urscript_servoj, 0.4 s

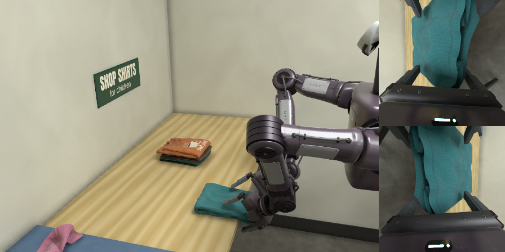R joints 100 21 -146 120 -9 -66 61, 480 -68 782, 80 17 -57, 58 1 82, 110. L joints 102 17 -147 119 -12 -65 67, 483 60 783, 80 -18 -57, -57 1 -82, 110. Torso joints 652. Base. Camera 268 1151 1539, 31 -89 -35, -95 -31 -4
servoj([1.7494, 0.3595, -2.5449, 2.0999, -0.1576, -1.1569, 1.0616]) # right
rq_move(1) # right
servoj([1.7796, 0.2922, -2.5623, 2.0855, -0.2031, -1.1408, 1.1622]) # left
rq_move(1) # left
set_torso([0.652])
set_base([0.000, 0.000, 0.0000])

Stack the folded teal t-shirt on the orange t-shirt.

servoj([1.7701, 0.3866, -2.5258, 2.1290, -0.1722, -1.1601, 1.0557]) # right
rq_move(15) # right
servoj([1.7788, 0.3506, -2.4993, 2.1170, -0.2756, -1.1446, 1.1576]) # left
rq_move(8) # left
